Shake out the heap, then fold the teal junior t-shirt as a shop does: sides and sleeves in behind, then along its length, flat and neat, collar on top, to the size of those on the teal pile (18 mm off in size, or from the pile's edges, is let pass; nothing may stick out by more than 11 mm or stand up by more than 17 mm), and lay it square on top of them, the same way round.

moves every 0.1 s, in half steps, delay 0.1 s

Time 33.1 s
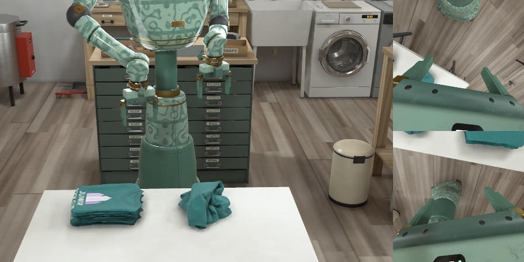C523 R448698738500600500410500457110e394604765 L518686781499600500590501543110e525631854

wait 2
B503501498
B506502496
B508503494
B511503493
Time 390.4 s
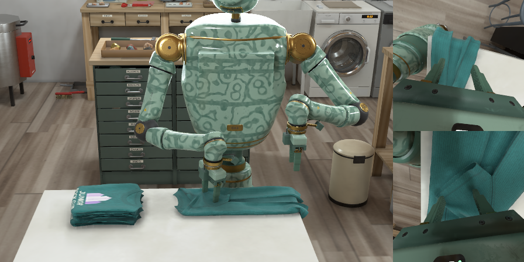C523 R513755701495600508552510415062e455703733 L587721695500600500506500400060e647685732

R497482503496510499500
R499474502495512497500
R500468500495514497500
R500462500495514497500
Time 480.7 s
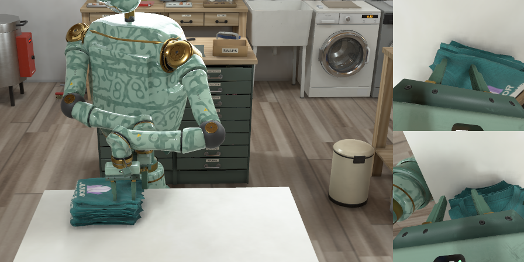C523 R455742699500600499506499400056e390678728 L440737663500600500400500494050e513679667

R498500493 L502498494
R498500493
R500500494 L501500496
R499500496
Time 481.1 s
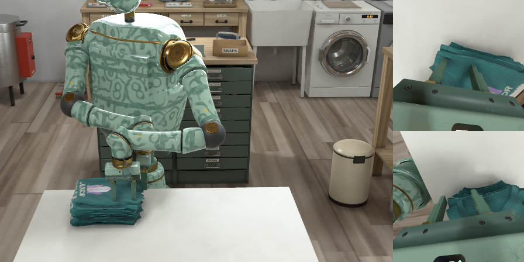C523 R455742697500600500506500400056e390676727 L440737662500600500400500494050e513679666

R499500496 L499500496
hold
R499500498 L501498498
R499500498
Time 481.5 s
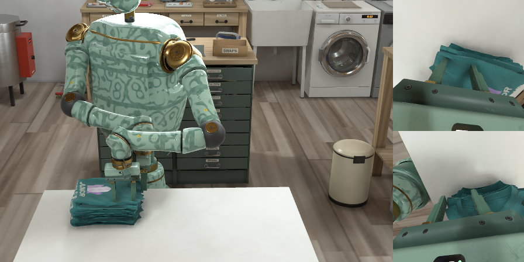C523 R454742696500600500506500400056e391676727 L440737661500600500400500494050e513679666

hold
L500500500
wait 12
L500496500
R502496501e500488494 L500490500
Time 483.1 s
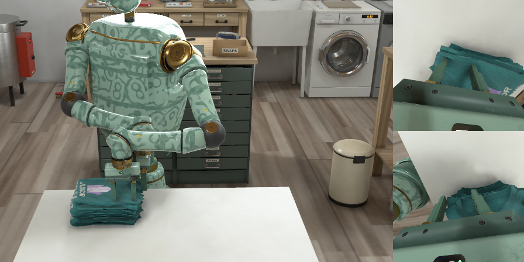C523 R454742696500600500506500400056e391676727 L440737661500600500400500494050e513679666

R504492501e500486492 L500488500
R504488501 L500486500
R506484502 L500484500
R506478502 L500480500
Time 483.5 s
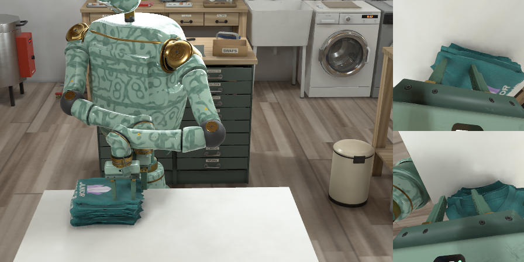C523 R455741696500600500506500400056e391674725 L440734661500600500400500494050e513677665

R507470504 L500476500
R507464506 L501474498
R504466507 L500476500
R500470506 L498480499e499498498
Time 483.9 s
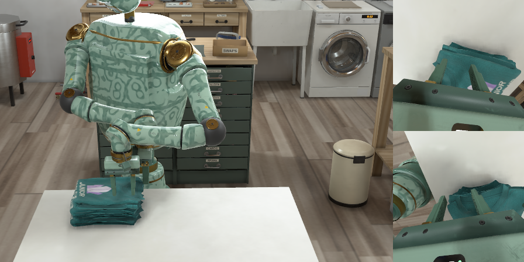C523 R456735696500600499506499400056e391671724 L440730661500600500400500494050e513675664

R497474505500506500500 L498484499
R490476506500512500500 L498486501
R486478505502518501500 L498486501
R481480503502524501500 L496486501
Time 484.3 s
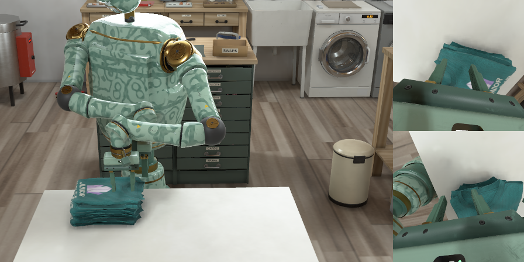C523 R455729698500600499502499400056e388668722 L440726660500600500400500494050e513674663

R476480504500530500500 L496486501
R474480506500534500497 L494486500
R472482505500536500500 L492488500
R470484503500538500500 L491488502
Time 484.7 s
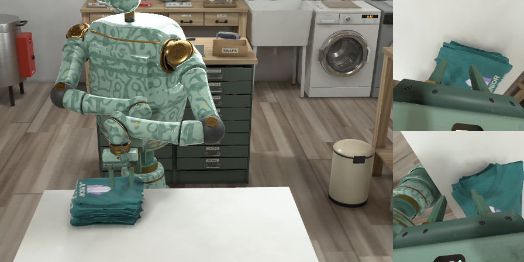C523 R451725698500600500481500402053e383665721 L439724660500600500400500494050e512673662

R470484503500538500500 L491488502
R470484505500538500500 L491488502
R470488505500538500500 L489488501
R472490505500536500500 L487488501
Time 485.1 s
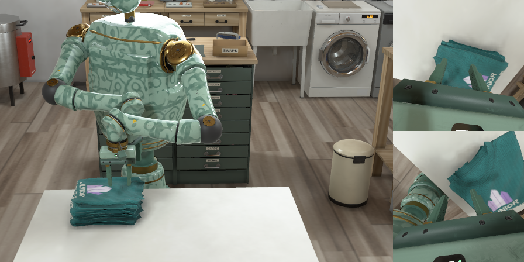C523 R444722699500600499455499411053e376661720 L437721661500600500400500494050e510672661

R474490504502532501500e476494504 L487490501
R476490504502530501500e479494503 L487490501
R478492505500530500500 L485490502
R477494502500528500500 L485490502
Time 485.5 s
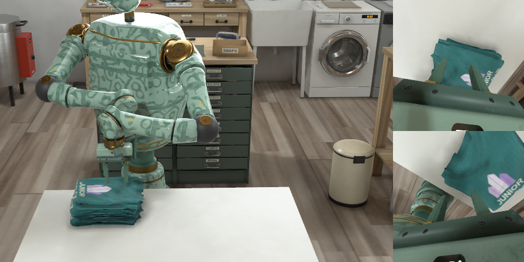C523 R439719700500600500434500425053e371659721 L435719661500600500400500494050e507672659

R477494502500528500500 L484490500
R479494503500528500500 L483492502
R478494505500528500500 L481492501
R478494505500526500497 L481492501
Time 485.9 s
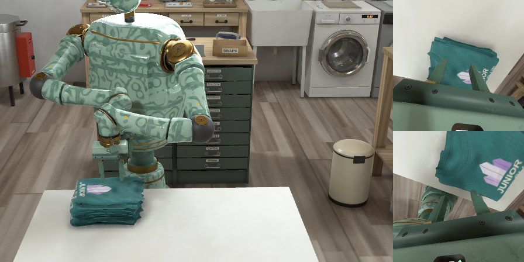C523 R434718700500600500419500441053e366657721 L431717661500600500400500494050e504671658

R477494502500526500500 L479492503
R479494503500528500500 L479494503
R479496503500528500500 L479496503
R479496503500526500500 L479496503
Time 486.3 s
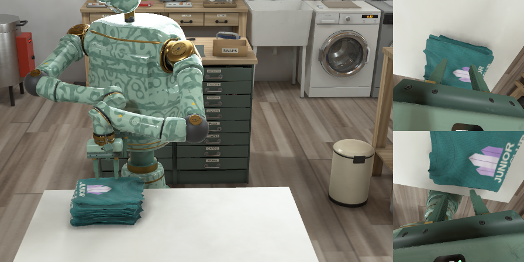C523 R429717701500600500409500458050e361654722 L427716661500600500400500494050e499671657

R479496503500526500500e482496508 L477496500
R479496503502526501500e483498508 L477496502
R479496503500526500500 L477496502
R479498501500526500500 L477496502
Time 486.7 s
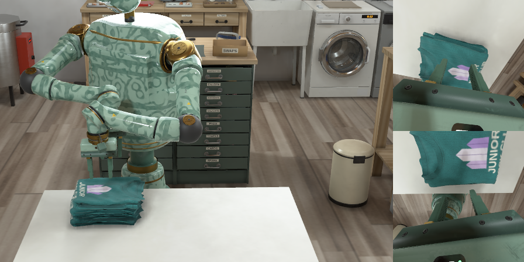C523 R425716701500600500403500477050e357653723 L422715662500600500400500494050e494670657

R483498502500522500500 L479498503
R487498501500516500500 L483498502
L491500502
R499500502 L498500501
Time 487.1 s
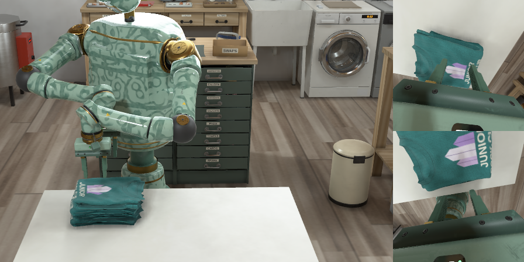C523 R421716702500600500400500493050e354652725 L417715662500600500400500494050e490670657

hold
hold
R509502473492500500503 L510504484510500501507
R517506449485500500506 L519510468520500501514
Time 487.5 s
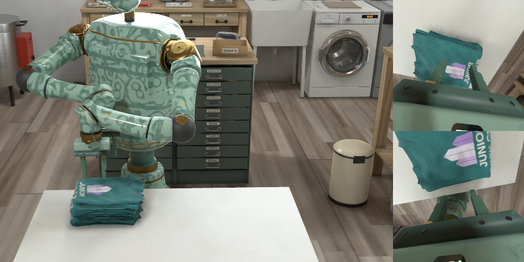C523 R421716701500600499400500493050e354652725 L417715662500600501400500494051e489670657

R522508438482500499500 L525514459524500502500
R522510440482500497503 L524514463524500502507e519510505
R520510445482500497500 L521516468524500502500
R519510449484500498500 L520518472522500502507
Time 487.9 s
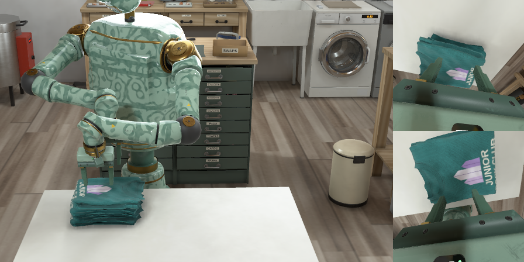C523 R425718688501599487400500493059e359654723 L422718654499598519400500494071e493671657

R519512451484500500500 L521518474520500501500
R518514453484500500505 L520520478518500501507
R519514457486500498500 L518520480516500502500
R518514461488500499503 L517520484516500502508
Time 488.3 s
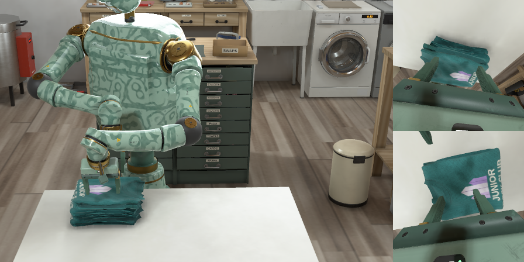C523 R429721678501597476400500493064e364658722 L426722648498594534400500494085e494673658

R517516465488500499500 L516520488514500502500
R516516469488500499503 L515522491512500501507
R515516473490500499500 L514524495510500501500
R515516475490500499500 L513526499510500501500
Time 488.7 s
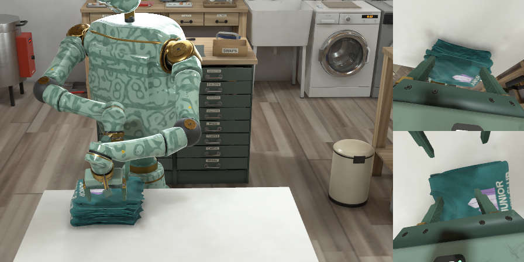C523 R433725671502595469400500494070e369661722 L429727646497590543400500494100e494674659

R518520480492500498500 L514528502510500501500
R517522482492500498500 L513532505508500500500
R517524484 L512536509506500500500
R514526485494500500500 L512536511506500500500
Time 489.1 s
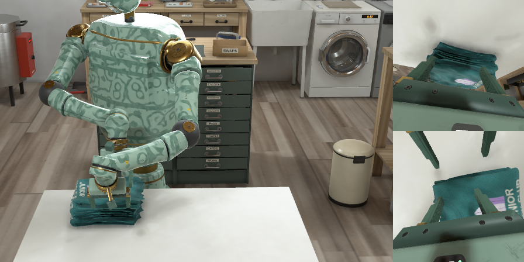C523 R436729666502593464400500494070e374664722 L432734646497587550400500495100e493676660

R511524488 L508532510
R508522494496500499500 L508526510504500501500
R503520497 L506518510502500501500
R502518501 L502510509
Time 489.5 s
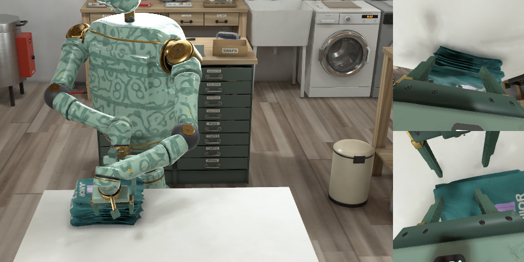C523 R438735664502592461400500494070e378668723 L434741648497585553400500495100e492680663

R502514501 L501506511
R500512500 L502504509
L501502504
hold
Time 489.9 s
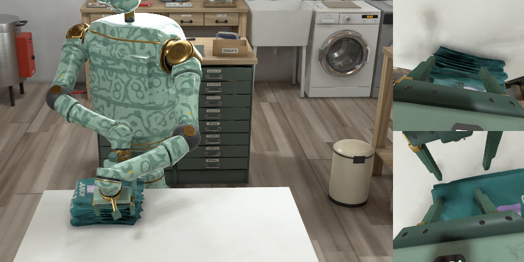C523 R438738664502592461400500493070e379669723 L434742650497585553400500495100e493681664

hold
hold
R501500498 L501498504
R499500496500502500500 L500498506
R497498495500504500500 L500500508
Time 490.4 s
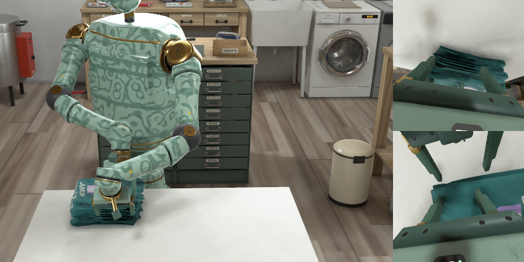C523 R438738663502592461400500494070e379669723 L434742650497585553400500495100e493681664

R497498495500504500500 L500500506
R499500496500504500500 L500500506
R499500496500504500500 L500500506
R499500496 L500500506
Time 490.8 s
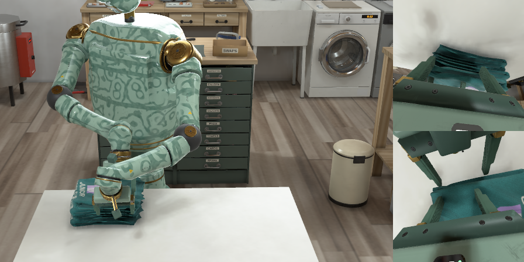C523 R438738662501592461400500497070e380669723 L434742652497585553400500495100e494681664

R499498496500502500500 L498498506
R499498498 L498498506
R499500498498502499500
R499500498 L501500502
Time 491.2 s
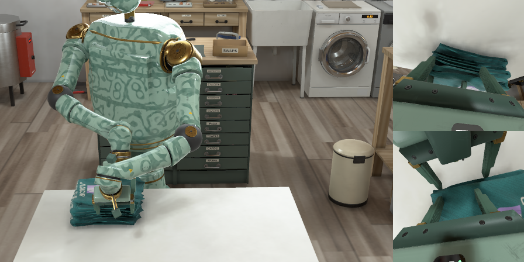C523 R437738661501592461400500498070e381669723 L434742653497585553400500495100e495681664

R499500498500502500500
L499500502
hold
hold
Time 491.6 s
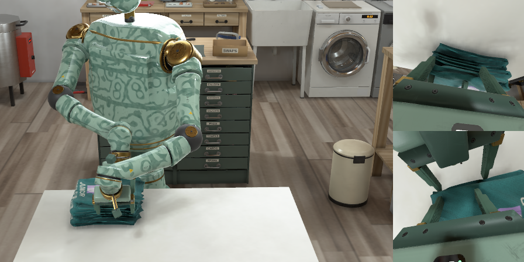C523 R437738661500592461400500499070e381669723 L434742653497585553400500495100e495681664

L499498502
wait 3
R500494500 L501500498
R500488500 L501498496
R499484502 L500498494
R499482502 L500498494
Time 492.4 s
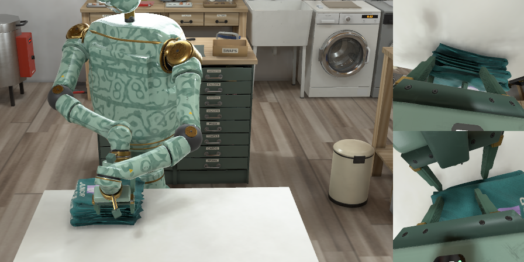C523 R437737661500592461400500499070e381669723 L434742653497585553400500495100e495681664

R498474508504500501500 L498498493
R492470514508498500500 L498498493
R486468523510498501500 L498498493
R482470528514498502500 L496498493
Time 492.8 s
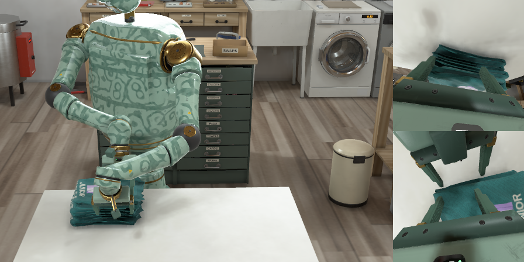C523 R436731663501593464400500499070e377665722 L434742651497585553400500495100e493681664

R481474534516498500500 L494496492
R478480538515498500500 L492496492
R474484543514498502500 L489496493
R471488548516498502500 L487496493
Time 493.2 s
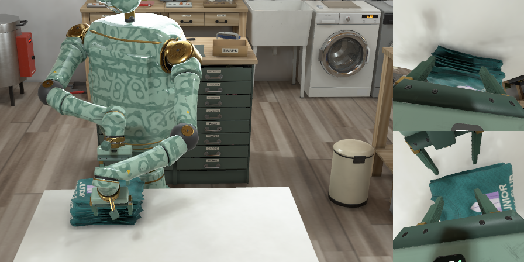C523 R432726669501596473400500497070e372663722 L432741649497585553400500495100e491680663

R468488554518498501500 L486496490
R466488559518498501500 L484496492
R463492565518498501500 L481496493
R459494570520498501500 L482494491
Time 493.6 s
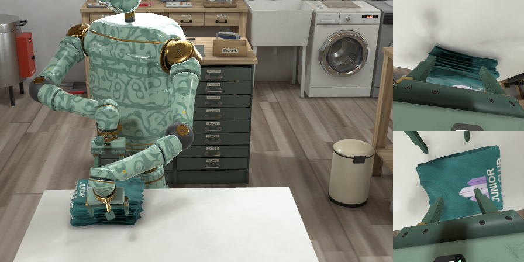C523 R426723680501599484400500496070e363661723 L429741647497585553400500495100e487679663

R456496575520496501500 L480492491
R458498574520496503500 L479494493
R473498549514498502500 L486496496
hold
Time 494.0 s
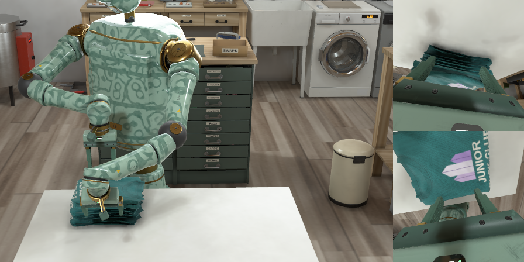C523 R417722695500600497400500493070e353658727 L425739645497585553400500495100e481678662

R499500504
hold
L500498500500500500496
R498502499 L496486501496500499500
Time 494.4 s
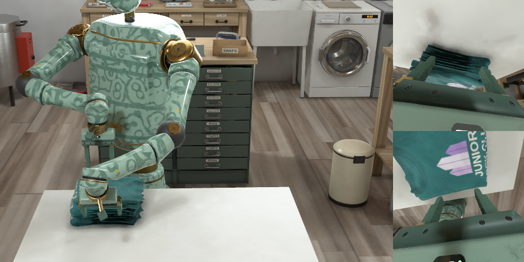C523 R416722697500600500400500493070e352658728 L425739645497585553400500495100e481678662

R499502498500500500503 L494472500492500500497
R499502498 L494466500488500499500
R499504498 L493468502488500499497
R499506498 L491474504488500499500
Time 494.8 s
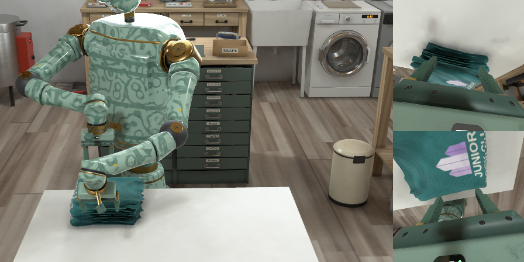C523 R416723697500600500400500493073e352658728 L423734645498588547400500495090e484676660

R499506498 L490482506485500500500
R498506499 L489488510482500499500
R500508500500500500503 L490492516480500499496
R500510500 L485494525476500498500
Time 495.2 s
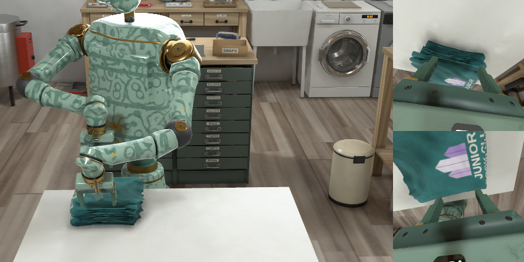C523 R415724696500600500400500493073e352659728 L421731646498593538400500494090e487676660

R499510498 L483494533473500499500
R498510499 L484496537471500499500
R500510500500502500503 L484496537472498497496
R500510500 L484496537474498497500
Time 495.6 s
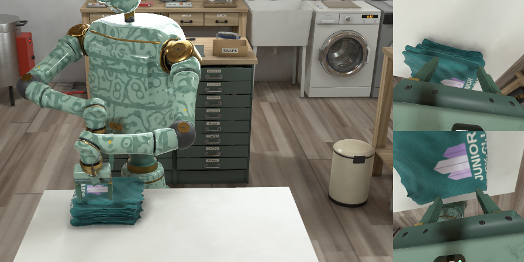C523 R415726696500600500400500493076e352660729 L418730652499598519400500494086e490677661

R500510500 L487496534478500498500
R500512500 L491498527484500500500e494510509
R500512500 L494500517490500499500
R500514500 L498504508494500498500
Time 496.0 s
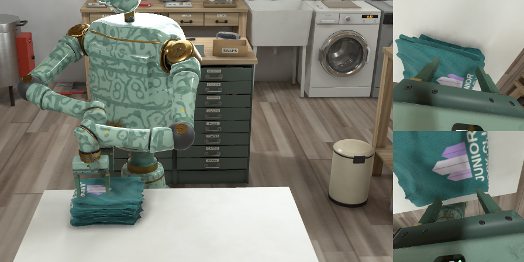C523 R415729696500600500400500494079e353662729 L415729660499600502400500493082e488679663

R499518502 L499508502498502499497
R499522502 L499516502
R499524502 L501522502500500500500
R501524502 L502526501
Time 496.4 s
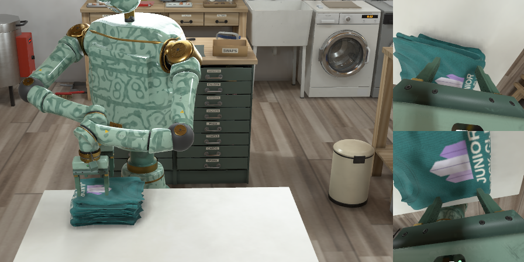C523 R415733696500600500400500494079e353664730 L415731660500600500400500494079e488680663

R501524502 L500528500
R499520502 L500522500
R499514502 L500516500
R499510502 L502512501
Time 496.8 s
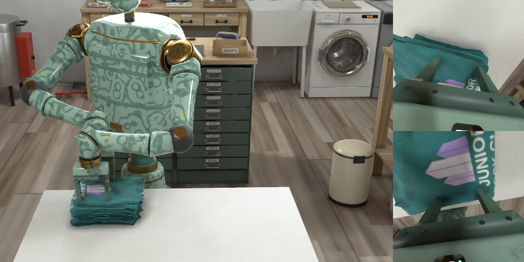C523 R415738696500600500400500494079e354667731 L415737660500600500400500493079e488683665

R499506502 L500508500
R500504500 L500504500
R500504500 L500502500
hold
